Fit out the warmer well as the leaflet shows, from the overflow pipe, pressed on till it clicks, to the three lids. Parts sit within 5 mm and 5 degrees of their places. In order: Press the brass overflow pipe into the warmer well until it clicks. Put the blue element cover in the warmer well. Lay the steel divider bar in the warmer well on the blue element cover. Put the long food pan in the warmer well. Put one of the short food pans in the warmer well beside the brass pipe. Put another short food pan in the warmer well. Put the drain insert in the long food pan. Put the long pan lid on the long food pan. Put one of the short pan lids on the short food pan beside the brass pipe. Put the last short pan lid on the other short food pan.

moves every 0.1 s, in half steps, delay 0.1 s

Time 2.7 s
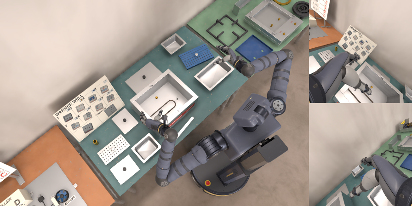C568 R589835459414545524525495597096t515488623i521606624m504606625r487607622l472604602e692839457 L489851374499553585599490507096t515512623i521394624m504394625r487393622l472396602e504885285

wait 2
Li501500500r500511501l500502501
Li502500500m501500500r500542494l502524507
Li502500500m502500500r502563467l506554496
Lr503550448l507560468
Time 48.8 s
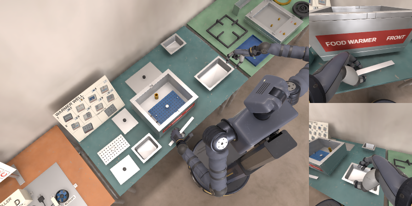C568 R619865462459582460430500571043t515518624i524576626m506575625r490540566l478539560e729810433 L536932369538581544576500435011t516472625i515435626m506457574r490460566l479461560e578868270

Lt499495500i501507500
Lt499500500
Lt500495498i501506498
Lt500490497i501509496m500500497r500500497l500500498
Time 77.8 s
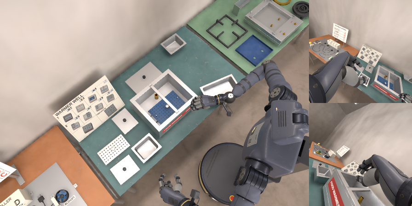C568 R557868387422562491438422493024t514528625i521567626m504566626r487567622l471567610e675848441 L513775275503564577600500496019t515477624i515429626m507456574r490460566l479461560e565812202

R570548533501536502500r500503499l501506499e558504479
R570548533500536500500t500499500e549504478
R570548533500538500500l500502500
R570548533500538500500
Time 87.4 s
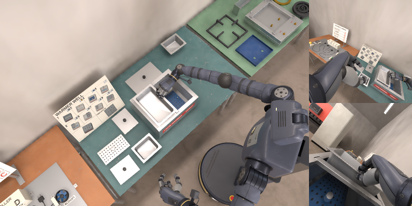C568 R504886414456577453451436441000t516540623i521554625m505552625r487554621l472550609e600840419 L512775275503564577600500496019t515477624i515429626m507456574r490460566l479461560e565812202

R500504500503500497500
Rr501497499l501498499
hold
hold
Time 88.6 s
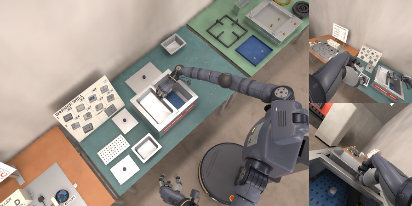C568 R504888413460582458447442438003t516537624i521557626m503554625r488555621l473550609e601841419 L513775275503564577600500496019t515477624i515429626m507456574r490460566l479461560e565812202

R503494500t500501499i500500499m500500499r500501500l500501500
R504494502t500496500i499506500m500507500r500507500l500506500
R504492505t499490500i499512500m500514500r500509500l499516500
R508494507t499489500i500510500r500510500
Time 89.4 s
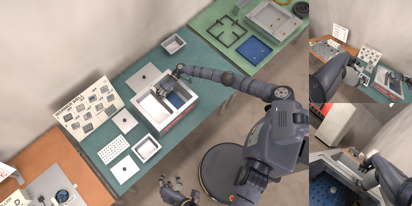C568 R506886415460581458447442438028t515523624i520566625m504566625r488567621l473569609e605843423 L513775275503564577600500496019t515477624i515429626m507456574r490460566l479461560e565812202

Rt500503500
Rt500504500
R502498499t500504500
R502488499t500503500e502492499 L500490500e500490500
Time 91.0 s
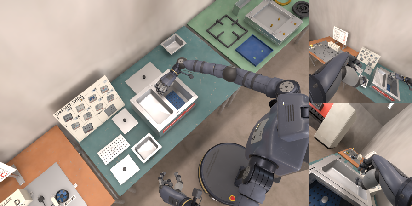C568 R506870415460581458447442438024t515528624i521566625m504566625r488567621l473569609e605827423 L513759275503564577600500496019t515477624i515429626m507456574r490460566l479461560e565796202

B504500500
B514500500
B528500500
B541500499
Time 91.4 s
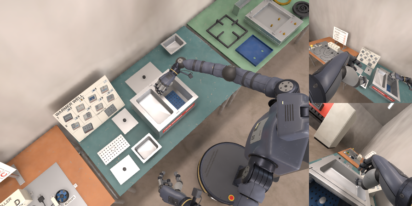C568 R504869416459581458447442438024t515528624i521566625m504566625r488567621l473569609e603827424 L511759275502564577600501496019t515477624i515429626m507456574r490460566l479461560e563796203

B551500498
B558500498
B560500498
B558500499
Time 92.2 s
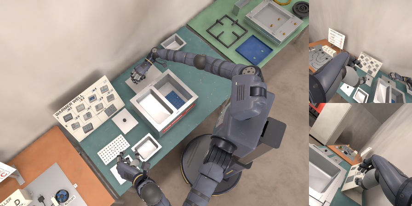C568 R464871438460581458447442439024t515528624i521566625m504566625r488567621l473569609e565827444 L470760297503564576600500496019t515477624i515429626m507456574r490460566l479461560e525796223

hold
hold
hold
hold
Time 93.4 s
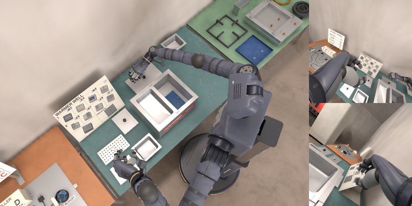C568 R462870439460581458447442438024t515528624i521566625m504566625r488567621l473569609e561827446 L468759298503564577600500496019t515477624i515429626m507456574r490460566l479461560e521796226

Lt500513502i501486502m499496521r500503509l500500502
Lt500525501i501474500m497475542r498491538l501501522
Lt500529498i503473497m497451544r497458553l497480544
Lt501522496i505481496m499444527r496440542l491447542
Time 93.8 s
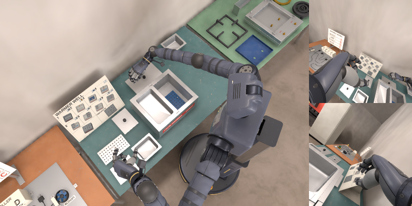C568 R462870439460581458447442438024t515528624i521566625m504566625r488567621l473569609e561827446 L468759298503564577600500496067t515501626i517404626m503433617r488450606l479461586e521796226

Li504490498m501466508r499448516l492437518
Lm501482500r501471501l494456497
Lr501487498l501485494
Lr500494499l501495497
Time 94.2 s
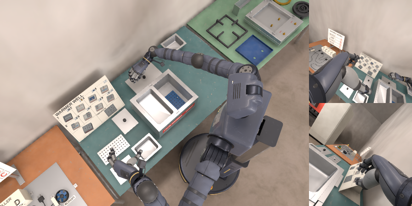C568 R462871439460581458447442438024t515528624i521566625m504566625r488567621l473569609e561827446 L468759298503564577600500496096t516512623i521394624m504395625r488396622l471398604e521796226

hold
hold
hold
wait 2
R516496510500506500500 L503520503498502504500t499494502i500505501m500503500r500502500l500501501
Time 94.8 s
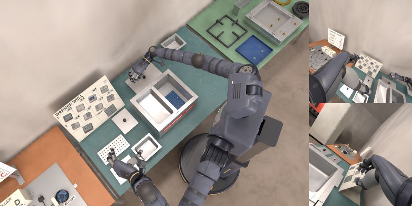C568 R462870439460581458447442438024t515528624i521566625m504566625r488567621l473569609e561827446 L468759298503564577600500496096t516512623i521394624m504394625r487393622l472396602e521796226

R533492522500514503500 L505546506496504508500t499483502i500515501m500511500r500511500l501507504
R555486536500522503500 L509572511496506514500t500483501i500515501m500512500r500511500l501508504
R569480544498528504500 L512586511494506518500t500488500i500512500m500512500r500511500l501509504
R580478551498532504500 L513600513491506520500t500490500i500512500m500512500r500511500l500509503
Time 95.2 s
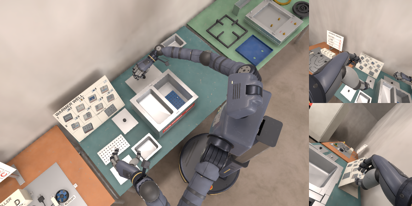C568 R472868446453581465439441447024t515528624i521566625m504566625r488567621l473569609e582834457 L469773300500567574599509492071t515495624i521410625m504406625r487405622l473404607e521813229

R584476553498534504500 L513608513489508522500t500487500i500512500m500512500r500511500l500509503
R584474553498536504500 L511610514491508520500t500487500i500512500m500512500r500511500l500514502e550612537
R585474552499536506500 L511610514491508520500t500490500i500505500m500512500r500512500l500514501
R587474553499536506500 L514612514489508522500t500498500i500505500m500506500r500511500l500510500
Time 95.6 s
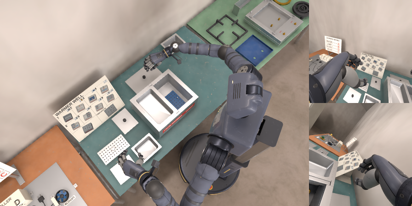C568 R489862458443579479429439465024t515528624i521566625m504566625r488567621l473569609e610833465 L471797303493571570596524485043t515481625i521424625m504422625r487420622l473421610e531837237

R585474555498536504500 L517612515490508523500t500498500m500505500r500505500l500502499
R585476555498534504500 L518610516492508522500t500496499i500504500m500501500r500503500l500501500
R585476555500534503500 L517610517491508520500t500500499i500501500m500501500l500501500
R582476554501536504500 L517610517489508522500t500494499i500504499m500502499
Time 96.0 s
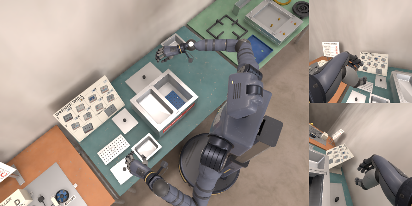C568 R505858469437577492425437483024t515528624i521566625m504566625r488567621l473569609e628827468 L474818305486574566591536479036t515478624i521428625m504426625r488426622l472424609e546852246

R582476554499536506500 L518610516490508523500t500501500i501500500m500502500
R578480552498534504500 L518608516491508520500i500499500
R573480549500532503500 L518604516491508520500
R557484539501526502500 L518604516491508520500i500499500
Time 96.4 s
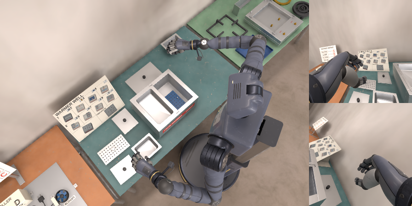C568 R524852483435575510425434505024t515528624i521566625m504566625r488567621l473569609e650815466 L478844309477575561581549470035t515478624i521428625m504428625r488427622l472425609e574862261

R540490527500518500500 L518608516491508520500e582486509
R524494520500510500500 L518610519492508522500e569466470
R510496510500506500500 L519610518492508522500e554462462
L521610516491508520500e535474477
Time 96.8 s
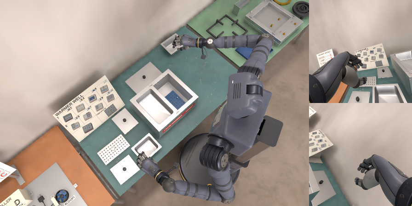C568 R530850487436575516426434512024t515528624i521566625m504566625r488567621l473569609e655812464 L482867313469575559571559462036t515478624i521428625m504428625r488427622l472425609e589857259

R501500502 L522612518489508522500e526490500
R501502502 L522612518489508522500e517502515
L524610520489508522500e510510525
L524608520492508522500e503514529
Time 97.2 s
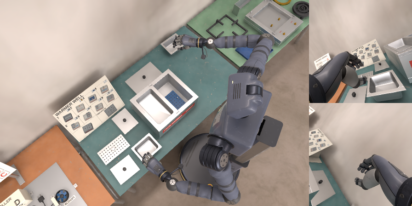C568 R530850487436575517426434512024t515528624i521566625m504566625r488567621l473569609e655811464 L486891317461574555559566454036t515478624i521428625m504428625r488427622l472425609e593857261

L522606518492508522500e495516529
L518588513491506518500e490514523
L513562510494504512500e490510513
L508536507496502508500e490504500
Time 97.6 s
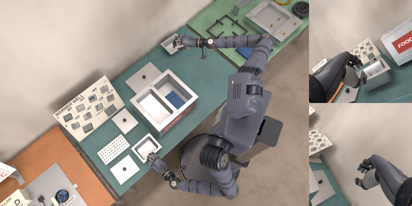C568 R530850487436575517426434512024t515528624i521566625m504566625r488567621l473569609e655811464 L490908320454571554549570449036t515478624i521428625m504428625r488427622l472425609e592859266

L503516503e492500493
L500506500
L502502499
hold
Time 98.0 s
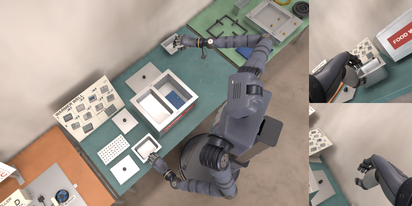C568 R530850487436575517426434512024t515528624i521566625m504566625r488567621l473569609e655811464 L491912321453570553547571447036t515478624i521428625m504428625r488427622l472425609e590860266

hold
L498502501
L491512508
L483526514499502498500
L479532519
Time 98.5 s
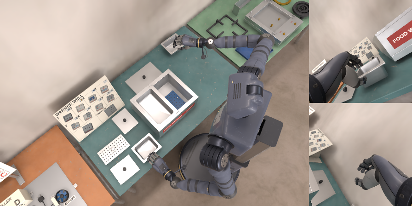C568 R530850487436575517426434512024t515528624i521566625m504566625r488567621l473569609e655811464 L489915322454571553547571447036t515478624i521428625m504428625r488427622l472425609e588862268

L478532520t500497500i500504500m500504500r500505500l500503500
L481528521t500496500m500505500r500506500l500504500
L485522517i500505500m500505500r500506500l500505500
L493512508t500497500i500505500m500505500r500506500l500505500
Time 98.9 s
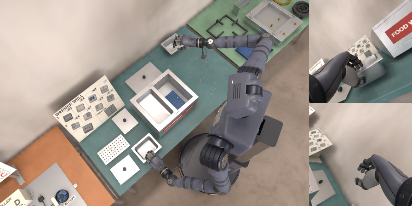C568 R530850487436575517426434512024t515528624i521566625m504566625r488567621l473569609e655811464 L485921326454571553547570447028t515475624i521432625m504432625r488433622l472429609e583865272

L498504501t500497500i500505500m500505500r500506500l500505500
Li500505500m500505500r500506500l500505500
Lt500497500i500505500m500505500r500506500l500505500
Lt500497500i500505500m500505500r500506500l500506500
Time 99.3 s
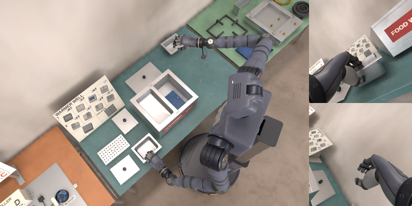C568 R530850487436575517426434512024t515528624i521566625m504566625r488567621l473569609e655811464 L485921326454571553547570447019t515472624i521438625m504439625r487440622l472435609e582865273

Lt500497500i500505500m500505500r500502499l500506500
Lt500496500i500505500m500505500l500506500
Lt500496500i500505500m500505500l500506500
Lt500496500i500505500m500505500l501506500
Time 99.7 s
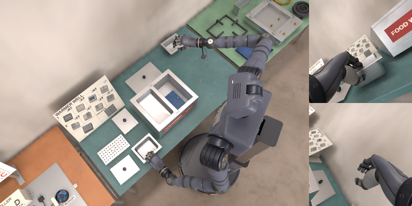C568 R530850487436575517426434512024t515528624i521566625m504566625r488567621l473569609e655811464 L485921327454571553547570447009t515468624i521444626m504445626r487442621l472443610e582865273

Lt500496501i500501500m500505500
Lt500496500m500501499l500501500
Lt500494498i500505498m500502498l500502499
L500498500t502481492i499514495m500507496r500502499
L500480500t504469485i498520491m501511495r501504499l501503499
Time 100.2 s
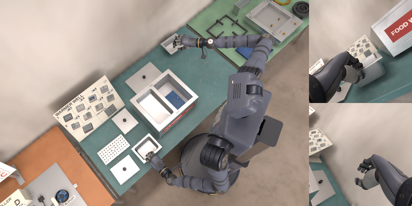C568 R530850487436575517426434512024t515528624i521566625m504566625r488567621l473569609e655811464 L485921326454571553547570446003t515464624i521446625m504447625r487442621l472446609e582865273

L498458501t505465482i498521490m501511494e511488473
L492430506m501511494e507482458
L487408513t504468483i497521490m500512494r500502499l500502500e500478446
L485396523r500503499e487474436
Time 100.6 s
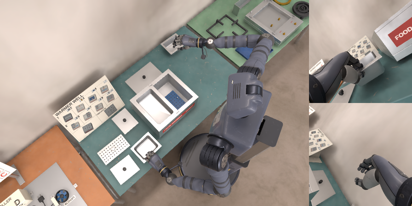C568 R530850487436575517426434512024t515528624i521566625m504566625r488567621l473569609e655811464 L484911327454572553547570446000t516461623i521447625m505448625r488445621l473448609e583862264

L485396530498500501500i498522489
L487402538
L494406546500502500500
L500412557e357428397
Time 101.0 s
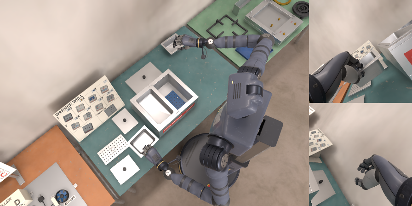C568 R530850487436575517426434512024t515528624i521566625m504566625r488567621l473569609e655811464 L481892333454572552547569445000t516461623i521448625m503449625r488446620l472450609e577856251

L506420562e335420423
L511432568498500501500e351440468
L517438579497502500500e382472510
L526448587496502498500e411502539
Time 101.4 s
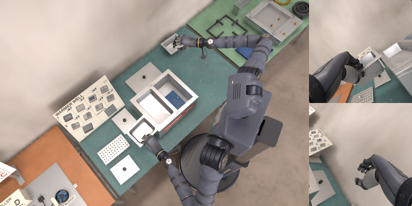C568 R530850487436575517426434512024t515528624i521566625m504566625r488567621l473569609e655811464 L482875346455572552547569445000t516461623i522448625m503449625r488446620l472450609e545841235

L534456593496502498500e434528558
L538466595497502500500e455546575
L539474597497504500500e468554588
L542482597t503469483m502512493l500501500e480558596
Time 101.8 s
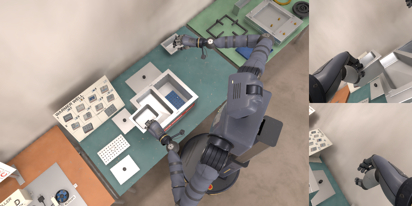C568 R530850487436575517426434512024t515528624i521566625m504566625r488567621l473569609e655811464 L489866368456575550547566442000t516461623i522448625m503449625r488446620l472450609e528849252

L545488597499502498500e492558602
L548496598497502497500e501552607
L548500598496502498500t502469484m498511494l500501500e510544608
L548506595497502500500e517538604
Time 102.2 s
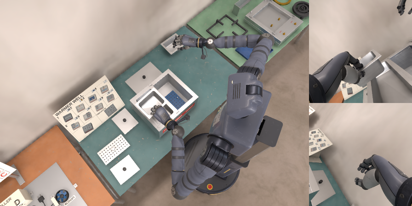C568 R530850487436575517426434512024t515528624i521566625m504566625r488567621l473569609e655811464 L499864389459577549547564439000t517461623i522448625m508449625r488446620l473450609e527860274

L550508593497502500500e522532600
L551514592499502498500e526526600
L551516592499502498500m497511493r500502499l501502499e531520596
L550520591499504498500e533512592
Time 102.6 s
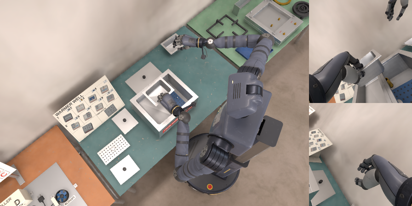C568 R530850487436575517426434512024t515528624i521566625m504566625r488567621l473569609e655811464 L509867410460579547547562437000t517461623i522448625m507449626r488446620l472450609e533866296

L549522589497502500500
L543520573497502500500
L530514550
L516508526
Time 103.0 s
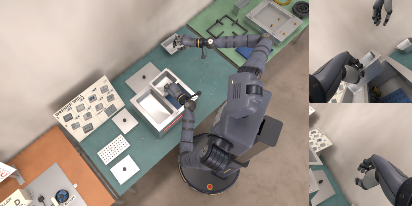C568 R530850487436575517426434512024t515528624i521566625m504566625r488567621l473569609e655811464 L519872427461580545547560435000t516461623i522448625m501450625r488447620l473451609e538866311

L506504511
L501500502t501469484m504511493l500501500
hold
L502498499
